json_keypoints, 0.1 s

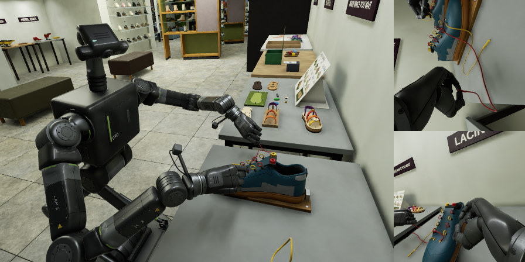R 569 -87 148, 24 82 -51, 91 -1 41, 5, tips 18 32 107, 18 61 108, 6 44 74, -10 40 66, -21 39 59. L 612 230 77, 72 25 -65, -34 94 -1, 0, tips 17 -38 106, 19 -52 107, 7 -45 63, -10 -43 56, -22 -42 51. Base. Camera 668 -660 607, -31 82 -47, 94 32 -6
{"right": {"points": [540.0, -186.0, 209.2, 557.0, -87.0, 142.4, 580.1, -87.3, 152.7], "thumb": [17.6, 32.2, 106.7], "index": [17.9, 61.2, 108.2], "middle": [6.3, 43.9, 73.9], "ring": [-9.9, 40.4, 66.1], "little": [-21.1, 39.2, 59.4]}, "left": {"points": [526.1, 200.0, 155.5, 608.7, 239.1, 77.0, 615.4, 220.2, 77.2], "thumb": [17.4, -37.9, 105.8], "index": [19.1, -52.0, 107.5], "middle": [6.6, -44.6, 63.2], "ring": [-9.8, -43.3, 55.8], "little": [-22.0, -41.6, 50.8]}, "base": [0.0, 0.0, 0.000]}

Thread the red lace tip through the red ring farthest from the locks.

{"right": {"points": [539.3, -185.9, 209.6, 556.3, -86.9, 142.8, 579.6, -87.1, 153.2], "thumb": [17.7, 32.7, 106.6], "index": [18.2, 61.1, 108.0], "middle": [6.2, 44.1, 73.8], "ring": [-10.0, 39.8, 65.3], "little": [-20.8, 39.3, 59.6]}, "left": {"points": [491.7, 185.0, 118.4, 575.2, 224.5, 41.0, 581.8, 205.6, 41.1], "thumb": [18.4, -44.7, 102.7], "index": [20.1, -45.0, 103.4], "middle": [6.6, -44.6, 63.5], "ring": [-9.9, -43.5, 55.5], "little": [-21.7, -41.6, 50.8]}}
